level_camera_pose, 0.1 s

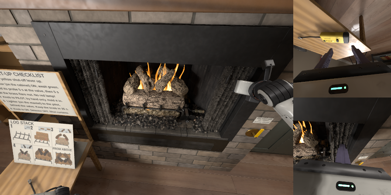R 435 359 501, 30 50 81, 94 0 -35, 0. L -474 806 76, -60 77 -24, 62 24 -75, 79. Base. Head 6 40. Camera 1367, 0 64 77, 100 0 0
R609590375530550581594500465000 L382702269440577476562524425079 B500500500 E500500

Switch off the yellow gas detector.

L381707269
